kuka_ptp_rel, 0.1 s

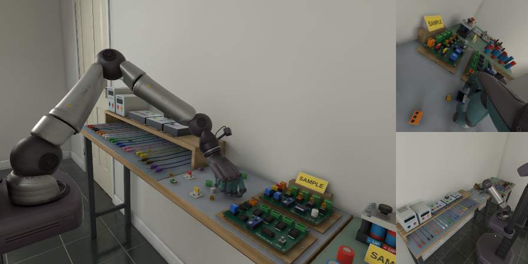R joints -18 45 -57 99 10 32 61, 516 -281 4, 10 1 -99, 1 -100 -1, 19, tips 17 23 107, 17 71 108, 6 43 71, -10 40 61, -22 39 56. Torso joints 536. Base. Camera -24 -720 375, 65 72 -24, 75 -66 6

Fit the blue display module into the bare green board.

SET_little({little_x -0.6, little_y 0.0, little_z 1.2})
